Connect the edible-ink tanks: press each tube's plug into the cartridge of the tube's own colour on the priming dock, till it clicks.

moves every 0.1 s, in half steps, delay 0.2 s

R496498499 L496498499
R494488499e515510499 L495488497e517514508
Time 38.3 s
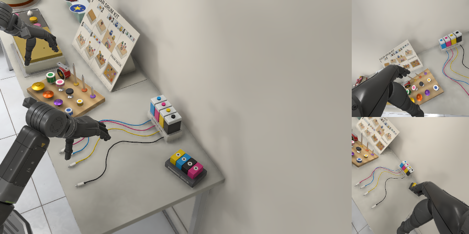C546 R450715426500600500564500577096t515488623i521606624m504606625r487607622l472604602e401709352 L398708519500600500436500423096t515512623i521394624m504394625r487393622l472396602e314685532

R493472496500500498500e533512499 L493472494502500498500e537528517
R495458497e543504502 L495456495e552536516
R497458497e540492503 L496458499e554536508
R500472502e534492506 L499476504498500502500e551540501
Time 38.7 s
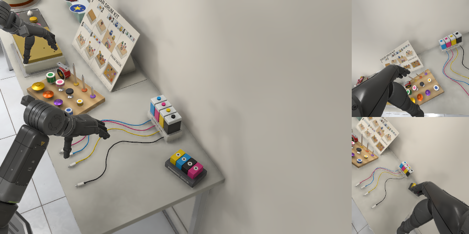C546 R449712426501600500564499577096t515488623i521606624m504606625r487607622l472604602e403710352 L398704518500600501436501423096t515512623i521394624m504394625r487393622l472396602e317688533

R503490507500500502500e527504508 L500496508e535534500
Le519518498
R499500504 L500502502
hold
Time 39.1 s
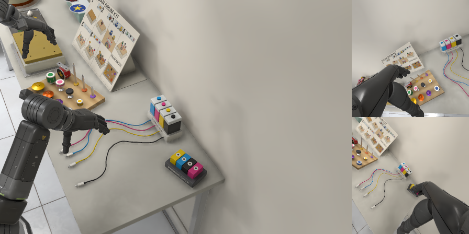C546 R450708426500600500564500577096t515488623i521606624m504606625r487607622l472604602e410709353 L398700519500600500436500423096t515512623i521394624m504394625r487393622l472396602e325695535

hold
hold
B501496500
L498498502 B504487500
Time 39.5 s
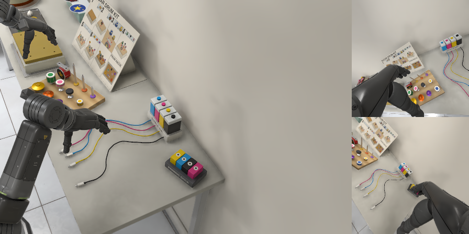C546 R450708426500600500564500577096t515488623i521606624m504606625r487607622l472604602e410709353 L398700519500600500436500423096t515512623i521394624m504394625r487393622l472396602e326695535

B508474500
B512463500
B515454501
B516450501
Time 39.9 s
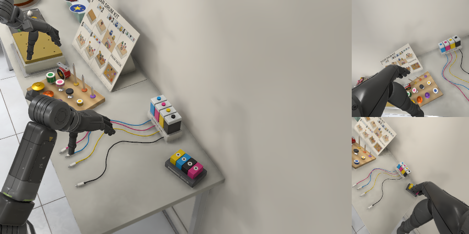C546 R456707424500600500564500577096t515488623i521606624m504606625r487607622l472604602e415710351 L404700516500600500436500423096t515512623i521394624m504394625r487393622l472396602e331695532

B517448501
B516449500
B515452500
B513458500
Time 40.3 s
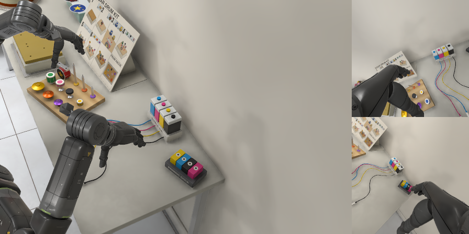C546 R478708415500600500564500577096t515488623i521606624m504606625r487607622l472604602e436710343 L427701507500600500436500423096t515512623i521394624m504394625r487393622l472396602e351695524

B510467500
B507479500
hold
hold
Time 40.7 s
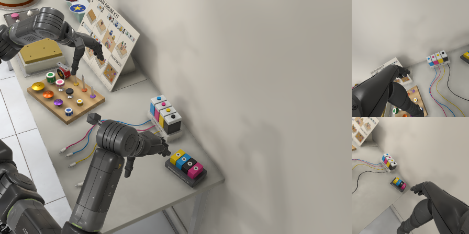C546 R495708408499600500564500577096t515488623i521606624m504606625r487607622l472604602e453709336 L443701501499600500436500423096t515512623i521394624m504394625r487393622l472396602e368695517

hold
hold
hold
hold
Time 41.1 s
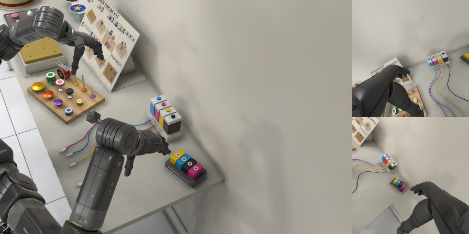C546 R493707409500600500564500577096t515488623i521606624m504606625r487607622l472604602e455709335 L442700502500600500436500423096t515512623i521394624m504394625r487393622l472396602e370695517

hold
hold
hold
hold
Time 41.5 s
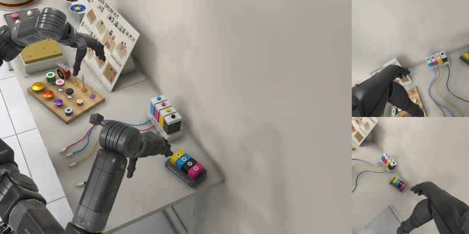C546 R495708408500600500564500577096t515488623i521606624m504606625r487607622l472604602e455709336 L443700501500600500436500423096t515512623i521394624m504394625r487393622l472396602e371695516

hold
hold
Ri499500500m500493500r500499500
Ri497500500m500467494r500480501l501492504
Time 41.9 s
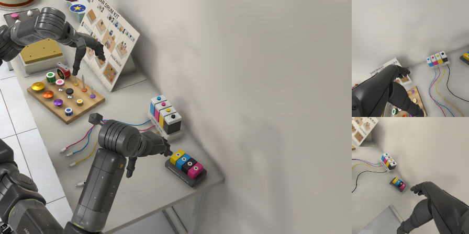C546 R495708408500600500564500577096t515488623i521606624m504606625r487607622l472604602e455709336 L443700501500600500436500423096t515512623i521394624m504394625r487393622l472396602e370695516

Ri495500500m501444473r501448487l503463506
Ri495500500m502448456r502437457l507439486
Rm501471460r502456447l507445457
Rr502484459l505472452
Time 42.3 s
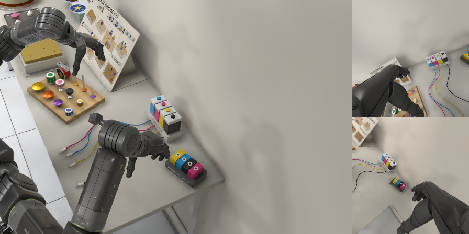C546 R495708408500600500564500577080t515488623i517605624m505561611r488569617l473581609e455709336 L443700501500600500436500423096t515512623i521394624m504394625r487393622l472396602e370695517

Rm501498492r501498486l501496471
Rm501499494r500500498l500501493
Rr500500498l500500498
Rm500500497r500500498l500500498
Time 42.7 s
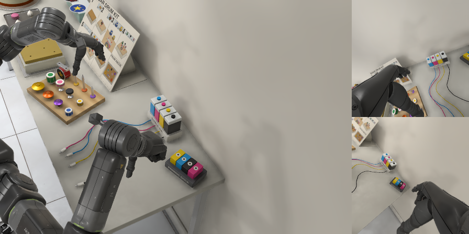C546 R495708408500600500564500577072t515488623i515605624m506544578r490539569l479539562e455709336 L443700501500600500436500423096t515512623i521394624m504394625r487393622l472396602e370695517

Rr500500498l500500498
Rr500500498
hold
R493500503500498500500t500505502i500489502r500501499
R488508510500492502500t500511502i500483500
R485510511500490502500t500511501i500484497
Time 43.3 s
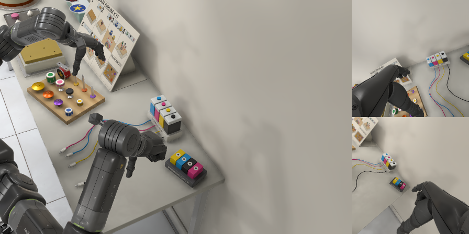C546 R495708408500600500564500577072t515488623i515605624m506543574r490539566l479539560e455709336 L443700501500600500436500423096t515512623i521394624m504394625r487393622l472396602e370695517

R490506508t500511500i500488490
Rt500509496i501489484
Rt500510490i501490486
Rt500512483i501490492
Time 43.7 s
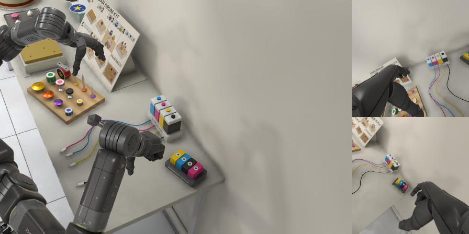C546 R493710410499600500560501580047t515501624i515584619m506543574r490540566l479539560e456711336 L443700501500600500436500423096t515512623i521394624m504394625r487393622l472396602e370695517

Rt500510486i501490498
Rt501511491
R496496501t501511497
Rt501510499i500496500
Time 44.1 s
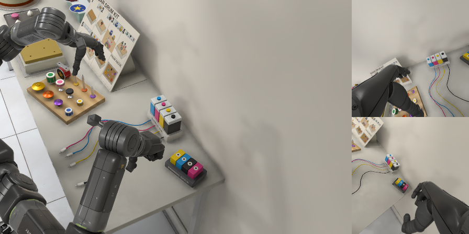C546 R493710410499600500560501580027t516515609i517571608m506543574r490540566l479539560e456711336 L443700501500600500436500423096t515512623i521394624m504394625r487393622l472396602e370695516

Rt500502499i500497499
R496496499t500506497i502490496m500500498r500500498l500500498
Rt500498500i500499500m500500501r500500499l500500499
Rt501502500m500500501
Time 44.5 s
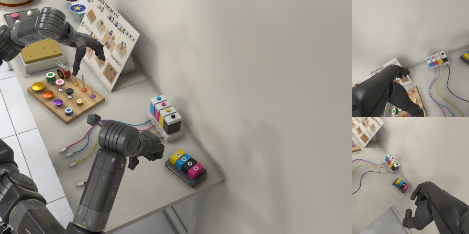C546 R493709410499600500560501580015t517525607i517566607m506543574r490540566l479539560e456710336 L443700501500600500436500423096t515512623i521394624m504394625r487393622l472396602e370695517

Rt501501500i500500501m500500501
R498502502t501501500i500502500r500500501l500500501
R501514506501496504500t500502500i500501500
R505532513502490509500e517526506
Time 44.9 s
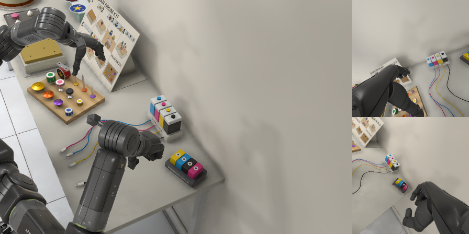C546 R493709410499600500560501580011t517527606i518564607m506543574r490540565l479539559e456710336 L443700501500600500436500423096t515512623i521394624m504394625r487393622l472396602e370695517

R507552522501484513500e525538510
R507570534503478513500e530550513
R502588548502472517500
R494598562504466519500
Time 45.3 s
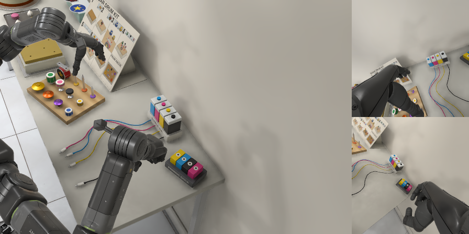C546 R494717413493600500554504584011t517528606i518565607m506543574r490540566l478539560e459715337 L443700501500600500436500423096t515512623i521394624m504394625r487393622l472396602e370695516

R482608580503458521500
R466612597504450519500e557582558
R447612607504446519500e555580574
R427604615506442518500e548570578
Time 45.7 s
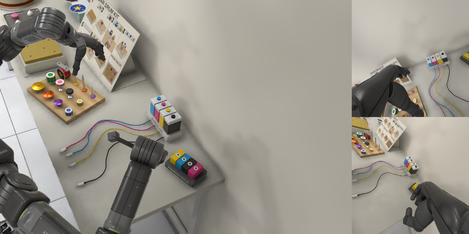C546 R492737426479598499531507595011t517529606i518565607m506543574r490540566l478539560e467728343 L443700501500600500436500423096t515512623i521394624m504394625r487393622l472396602e370695516

R409598615507440516500e544564588
R393588613507438514500e540556597
R380578604506438510500e533546602
R375566591505438507500e526534602
